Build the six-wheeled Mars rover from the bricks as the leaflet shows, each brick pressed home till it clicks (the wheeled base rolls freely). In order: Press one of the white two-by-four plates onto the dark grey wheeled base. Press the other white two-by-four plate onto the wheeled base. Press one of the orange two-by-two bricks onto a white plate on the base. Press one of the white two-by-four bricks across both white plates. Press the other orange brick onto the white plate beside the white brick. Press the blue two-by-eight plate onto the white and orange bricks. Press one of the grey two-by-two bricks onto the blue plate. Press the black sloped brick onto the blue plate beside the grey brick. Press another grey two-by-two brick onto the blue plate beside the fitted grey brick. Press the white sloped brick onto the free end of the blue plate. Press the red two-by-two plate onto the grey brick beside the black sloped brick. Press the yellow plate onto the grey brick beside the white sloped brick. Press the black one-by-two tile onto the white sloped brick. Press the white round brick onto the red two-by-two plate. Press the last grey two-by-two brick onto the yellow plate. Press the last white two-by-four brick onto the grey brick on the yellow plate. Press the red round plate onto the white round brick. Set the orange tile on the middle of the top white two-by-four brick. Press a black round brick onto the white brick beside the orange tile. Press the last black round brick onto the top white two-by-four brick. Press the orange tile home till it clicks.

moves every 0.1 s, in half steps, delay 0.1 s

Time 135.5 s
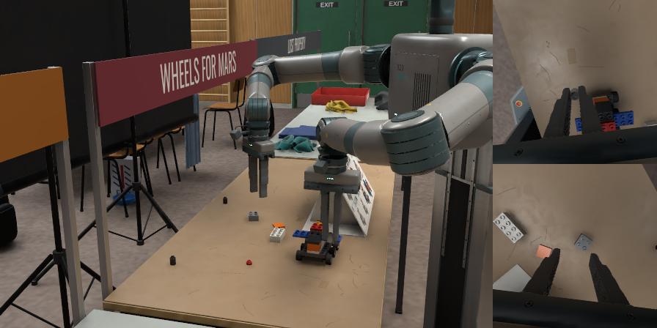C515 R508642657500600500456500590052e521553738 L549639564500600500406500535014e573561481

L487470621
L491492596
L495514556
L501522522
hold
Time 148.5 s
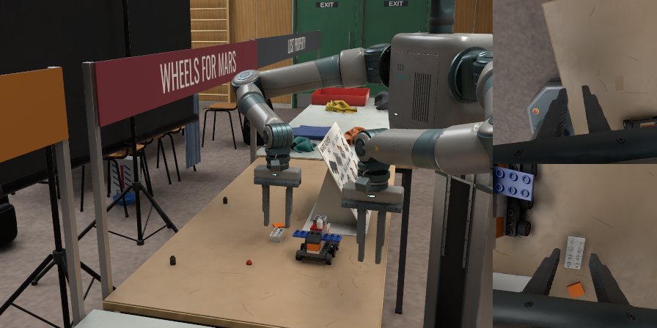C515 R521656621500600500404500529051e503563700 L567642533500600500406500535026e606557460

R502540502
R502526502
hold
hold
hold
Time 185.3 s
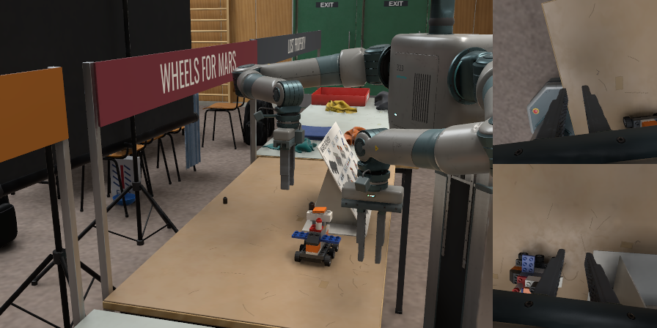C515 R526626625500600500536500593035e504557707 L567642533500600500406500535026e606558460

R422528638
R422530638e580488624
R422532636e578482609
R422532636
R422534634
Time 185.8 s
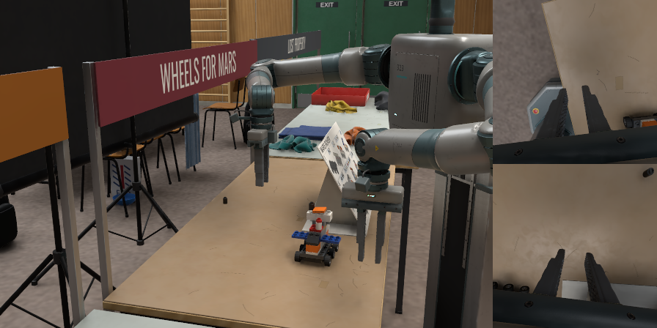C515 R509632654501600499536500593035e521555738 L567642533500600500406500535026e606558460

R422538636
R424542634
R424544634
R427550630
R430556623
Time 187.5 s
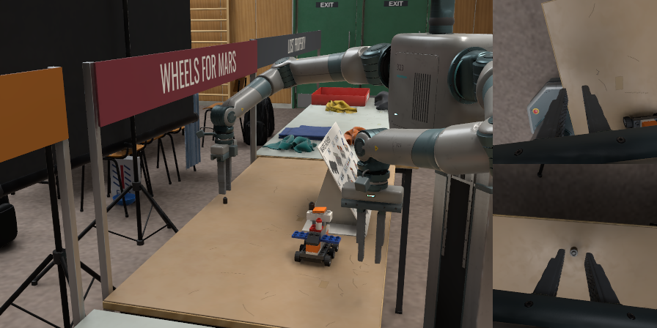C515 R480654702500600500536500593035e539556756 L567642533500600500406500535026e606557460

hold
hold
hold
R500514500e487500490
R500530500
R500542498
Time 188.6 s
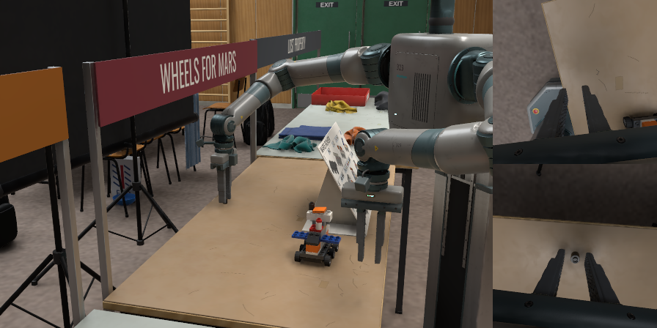C515 R480662701500600500536500593035e537558754 L567642533501600500406500535026e606557460

R502498498
hold
R502498498500500500465
hold
hold
hold
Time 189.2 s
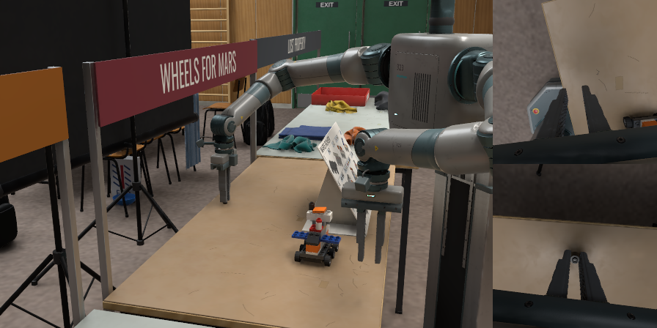C515 R480662701500600500536500593014e537558754 L567642533501600500406500535026e606557460

R502484498
R505460497
R513428482
R529400460
R547392434
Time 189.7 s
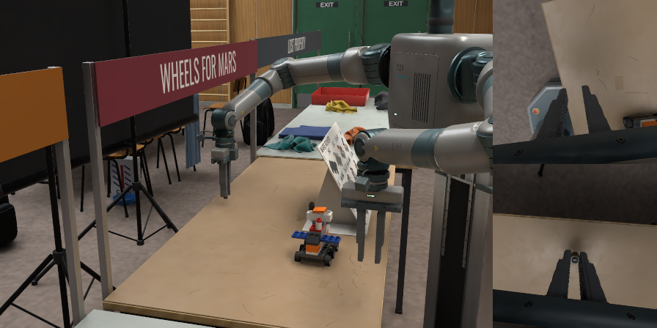C515 R481655699500600500536500593014e538556755 L567642533501600500406500535026e606557460

R562398413
R573412396
R579426385
R582438379e450496458
R584446378e440494446
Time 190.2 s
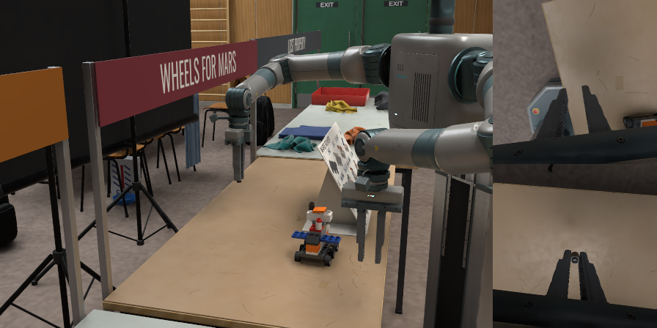C515 R495636680499600500536500593014e536552754 L567642533501600500406500535026e606557460

R586452376
R589456374
R589460374
R589464374
R589468372e414506377
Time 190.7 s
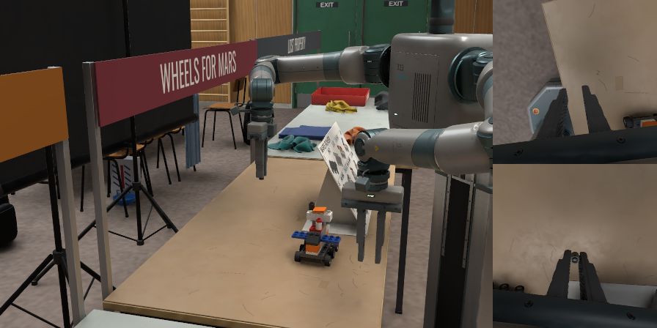C515 R512627654499600500536500593014e522552740 L567642533501600500406500535026e606557460

R589472372e415502359
R589474372
R589478372
R589480372
R591484373
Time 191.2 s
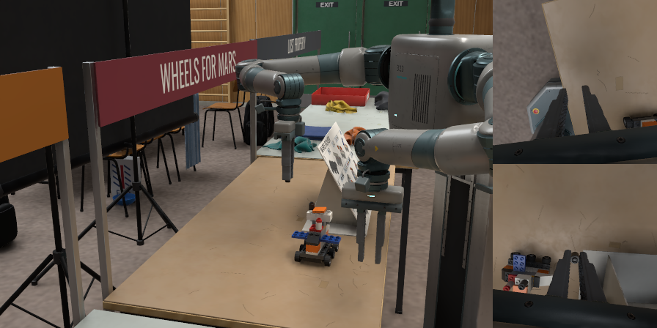C515 R531621627500600500536500593014e505554711 L567642533500600500406500535026e606558460

R591490373
R591496373
R586510380e495518325
R575528394
R555540424
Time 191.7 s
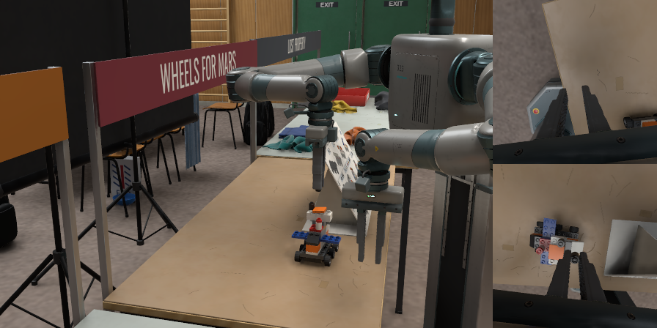C515 R549621601500600501536499593014e498557671 L567642533500600500406500535026e606558460

R533544459
R514534486
hold
R502508502
hold
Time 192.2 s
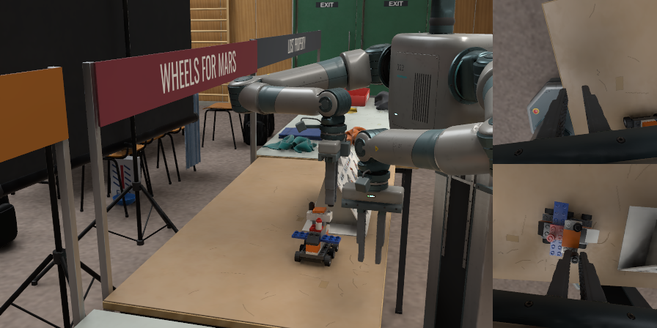C515 R555628593500600500536500593014e500563658 L567642533500600500406500535026e606557460

hold
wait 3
R501498504
R501498506
hold
R499498506
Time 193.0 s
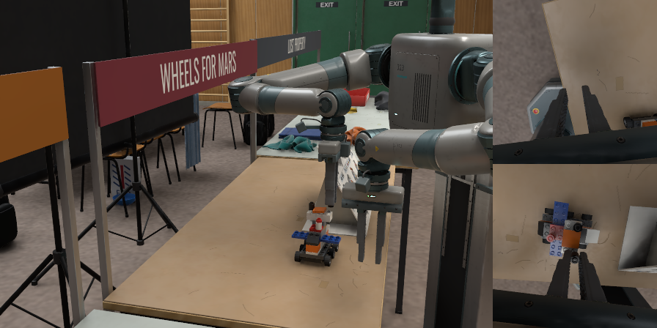C515 R555628593500600500536500593014e500563658 L568642533500600500406500535026e606557460

hold
hold
hold
R500502498
R499506496
R499514496
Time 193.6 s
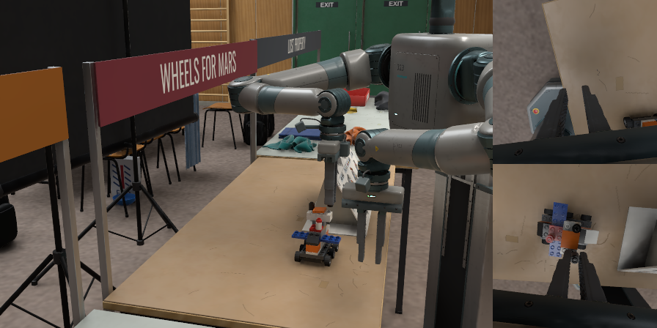C515 R554628593500600500536500593014e500563658 L568642533500600500406500535026e606557460

R500518498
R502516500
R502512502
R497504504
R495502505
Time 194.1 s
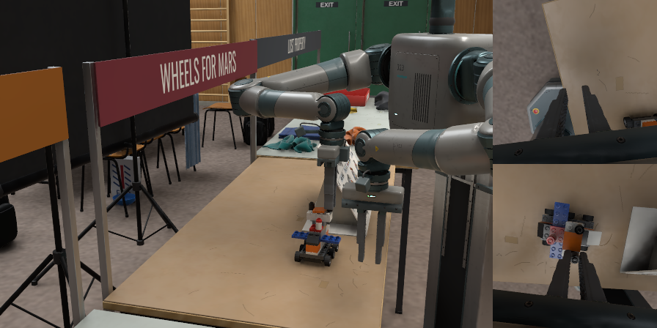C515 R554631592500600500536500593014e501565658 L568642533500600500406500535026e606557460

hold
R497504506
R502506502
R504510503
hold
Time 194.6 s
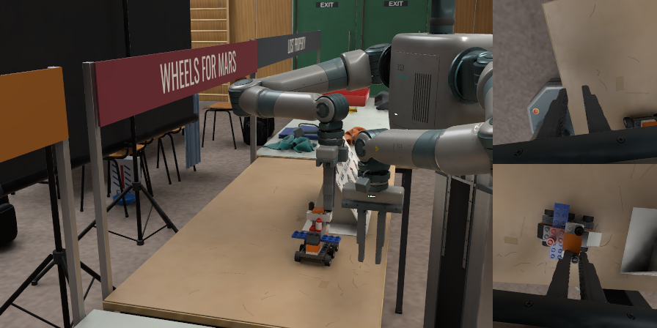C515 R554631593500600500536500593014e501565659 L568642533500600500406500535026e606557460

R502510502
hold
hold
hold
R501504504
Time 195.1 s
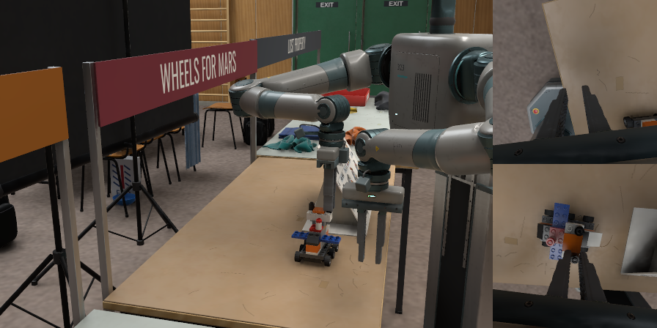C515 R554632592500600500536500593014e501566659 L568642533500600500406500535026e606557460

R501500504500500500512
hold
hold
hold
R504496503
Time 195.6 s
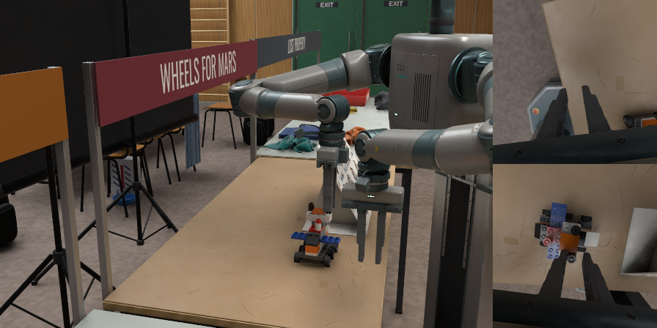C515 R554632593500600500536500593026e501566659 L568642533500600500406500535026e606558460

R502472502
R497446508
R469430532
R437430563
R408446593
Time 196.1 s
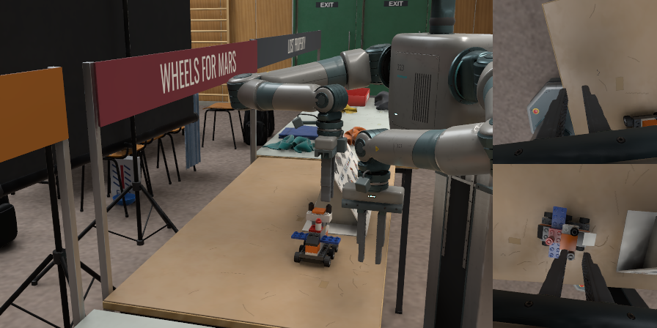C515 R551624595500600500536500593026e500561660 L568642533500600500406500535026e606557460

R394462609500500498540
R387476614500500498540
R387482612502500500540e524468668
R404480598502500500538e529472638
R423478577e527476601
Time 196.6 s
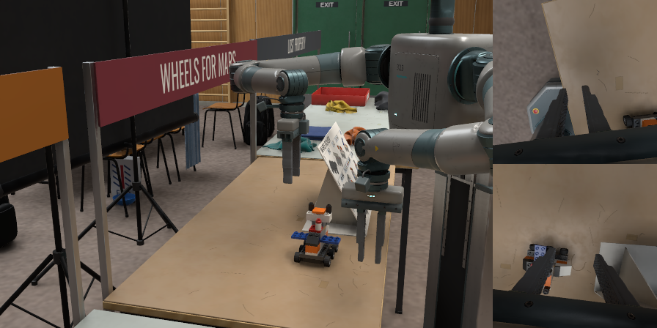C515 R528617617501600500535500594084e500553694 L567642533500600500406500535026e606557460

R454482547e517486557
R478492523
hold
hold
hold
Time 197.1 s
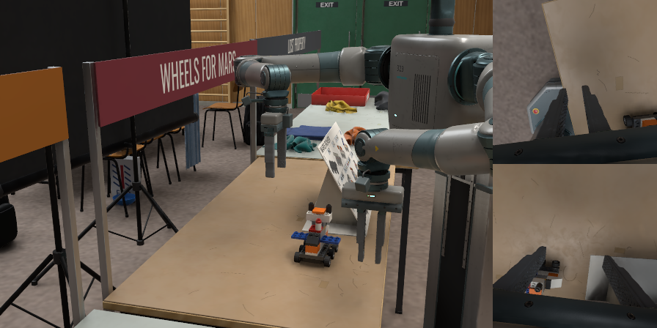C515 R520615624501600500535500594100e504550708 L567642533500600500406500535026e606558460

hold
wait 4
R502498498
hold
hold
hold
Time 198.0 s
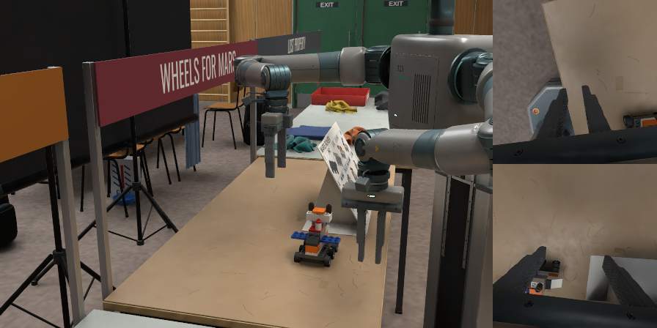C515 R520615624500600500535499593100e504549707 L567642533500600500406500535026e606558460

hold
R517504484500500502460
R534508467500500502460
R556512438500500500460
R574510416500500500479
R586512402
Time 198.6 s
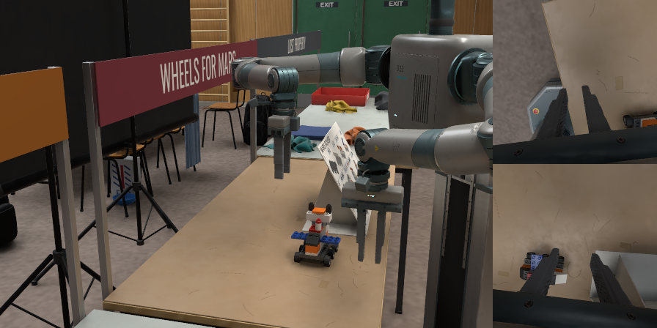C515 R526616618500600500536500593044e502551701 L567642533500600500406500535026e606558460

R591514397498502500500
R589526399e493526353
R583540408
R565554431
R543558456
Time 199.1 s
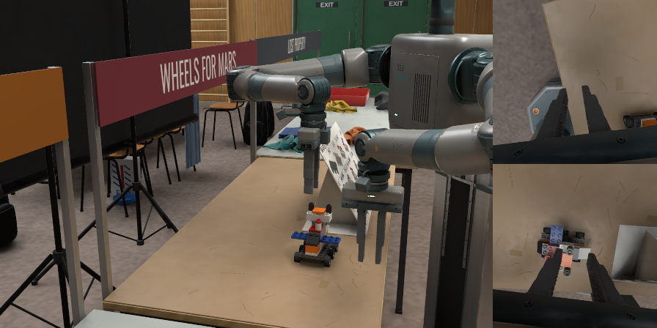C515 R544622597500600500537500593043e498556670 L568642533500600500406500535026e606558460

R522542479
R509522493
hold
hold
hold
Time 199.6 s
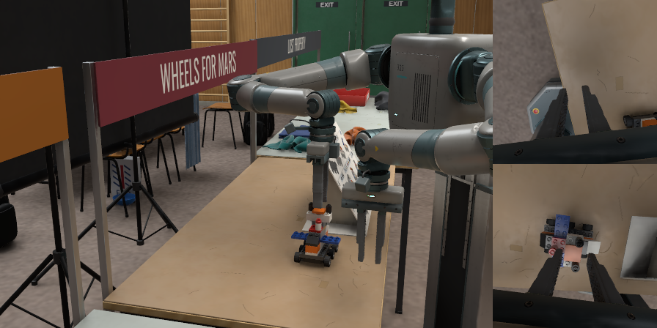C515 R548629593500600500537500593043e500562662 L567642533500600500406500535026e606558460

R498500500500500500460
R497502495500500500460
R499504496500500500474
R500506498
R502508502
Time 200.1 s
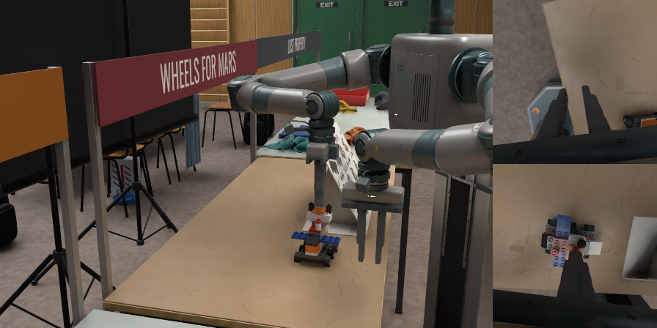C515 R547629592500600500537500593000e500562662 L568642533500600500406500535026e606558460

R502512502
R501516504
R500520502
R500522502
R502524502
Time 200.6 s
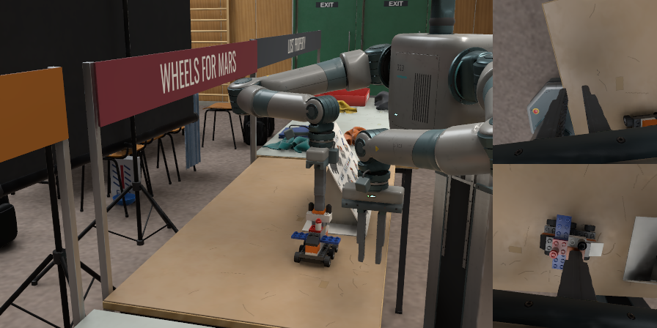C515 R547632591500600500536500593000e500565662 L568642533500600500406500535026e606558460

R501524504
R501522504
hold
hold
hold
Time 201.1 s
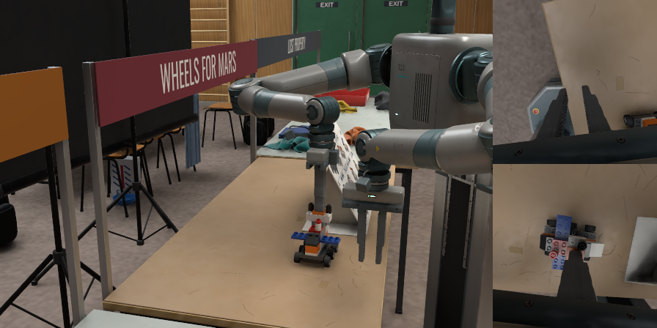C515 R547633591500600499536501593000e500565662 L568642533500600500406500535026e606558460

R501510506
R501498506
R501474504
R497450508
R479428533
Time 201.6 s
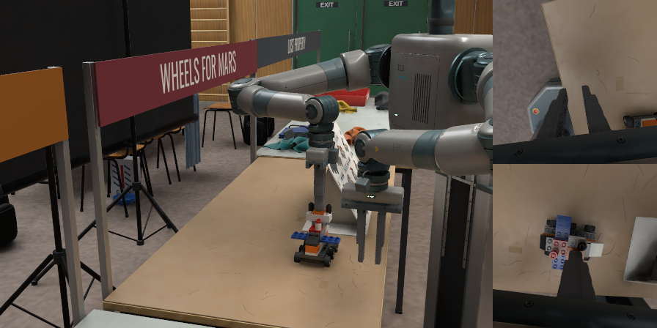C515 R547631592500600500537500593000e500565662 L567642533501600500406500535026e606558460

R456424564
R431440592
R416460610500500500540
R408474619500500500540e517470663
R411480618500500500540e526468656
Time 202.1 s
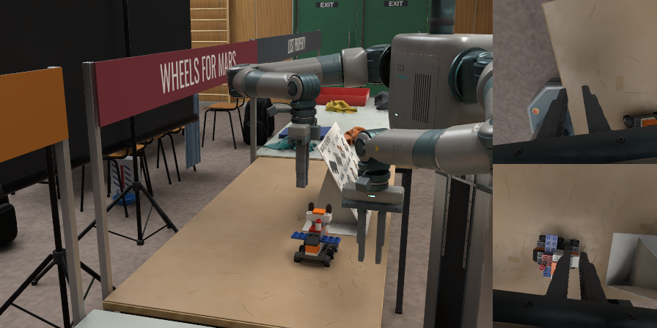C515 R535619607500600499537501593030e499555680 L567642533500600500406500535026e606558460

R423478601502500500540e528474634
R441478582502500500540e527480601
R464482549502500500519
R482490524
R495496507
